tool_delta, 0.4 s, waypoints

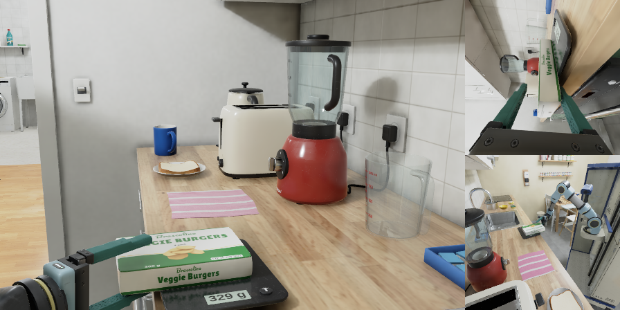R -127 293 608, 62 5 78, -6 100 -1, 64. Camera 338, 0 21 98, 100 -1 0

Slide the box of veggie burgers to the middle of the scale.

R458501476
